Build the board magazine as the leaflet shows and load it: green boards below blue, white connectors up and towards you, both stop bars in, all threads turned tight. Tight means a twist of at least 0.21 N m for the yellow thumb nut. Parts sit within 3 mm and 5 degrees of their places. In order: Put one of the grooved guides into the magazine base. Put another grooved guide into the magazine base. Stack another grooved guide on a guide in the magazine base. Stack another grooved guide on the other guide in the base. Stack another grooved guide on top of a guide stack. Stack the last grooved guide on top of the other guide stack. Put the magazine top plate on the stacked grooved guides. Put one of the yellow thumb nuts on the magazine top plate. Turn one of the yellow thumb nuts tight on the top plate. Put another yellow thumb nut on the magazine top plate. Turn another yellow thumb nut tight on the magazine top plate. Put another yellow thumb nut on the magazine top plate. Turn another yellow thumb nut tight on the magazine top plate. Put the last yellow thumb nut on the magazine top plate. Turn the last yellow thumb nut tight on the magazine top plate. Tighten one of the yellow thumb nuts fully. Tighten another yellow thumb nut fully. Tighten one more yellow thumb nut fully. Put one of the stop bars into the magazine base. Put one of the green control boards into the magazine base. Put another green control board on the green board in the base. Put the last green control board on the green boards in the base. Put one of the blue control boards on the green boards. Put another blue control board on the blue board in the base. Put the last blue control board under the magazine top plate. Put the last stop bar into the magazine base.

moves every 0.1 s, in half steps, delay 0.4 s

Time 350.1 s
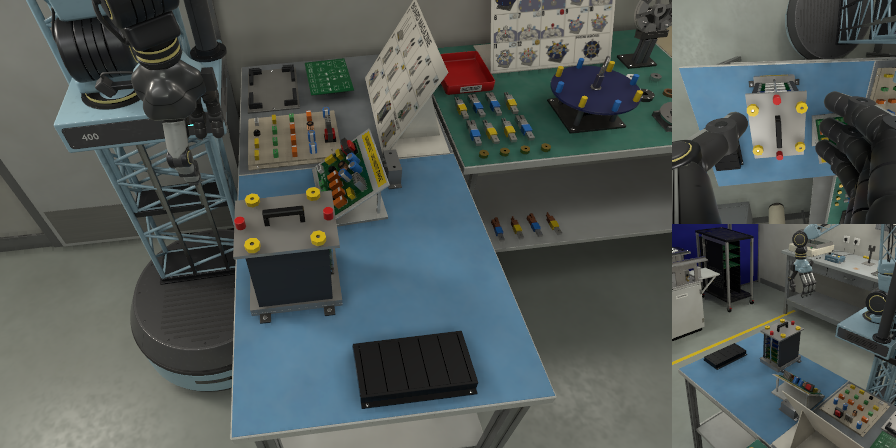C548 R436628406500600509497491600079t500448676i530550678m500550678r470550678e376502480

hold
hold
hold
hold
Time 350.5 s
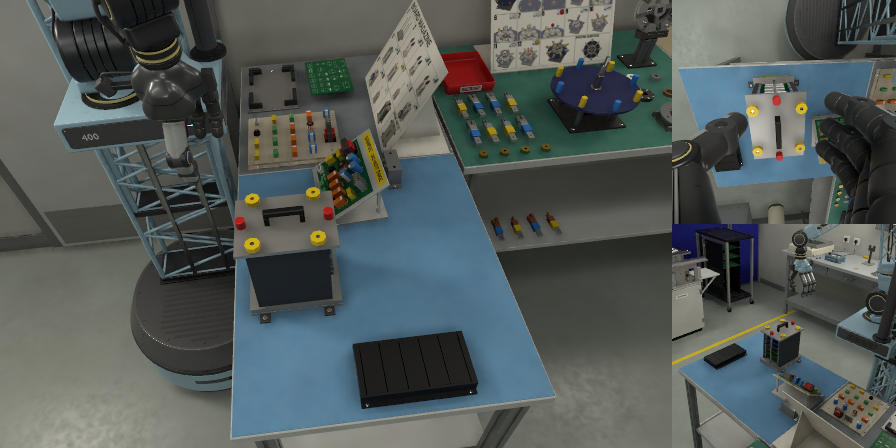C548 R436628406500600510497490599079t500448676i530550678m500550678r470550678e376502480

hold
hold
hold
hold
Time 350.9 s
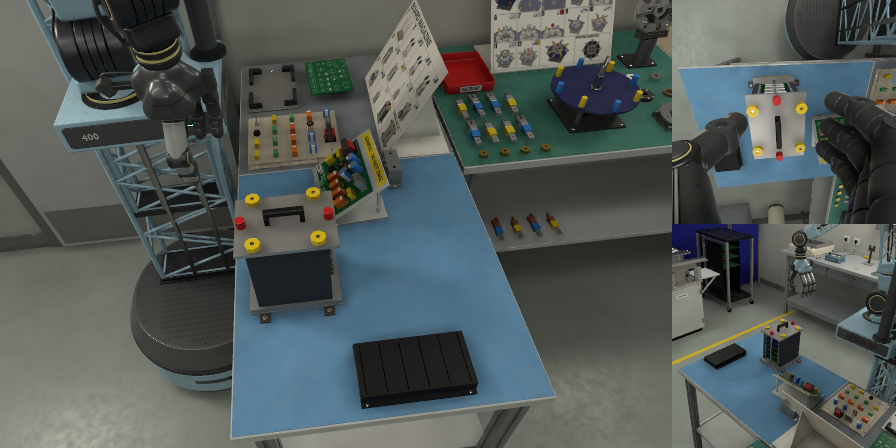C548 R436628406500600510497490599079t500448676i530550678m500550678r470550678e376502480

hold
hold
hold
hold
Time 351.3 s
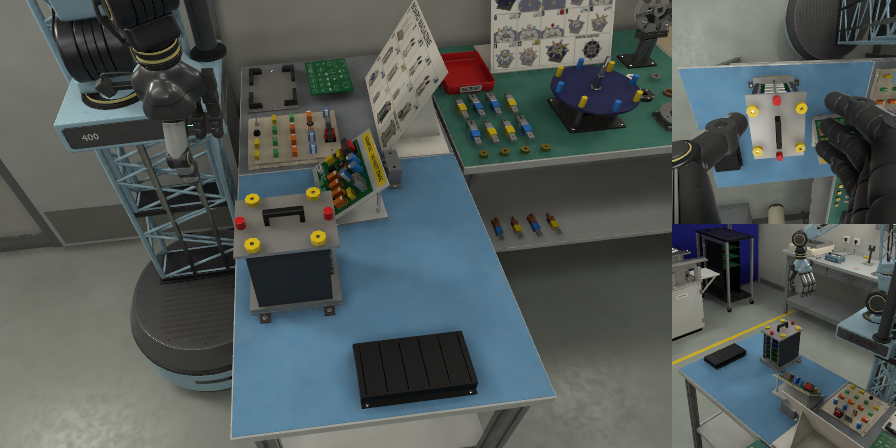C548 R436628406500600510497490599079t500448676i530550678m500550678r470550678e376502480

done
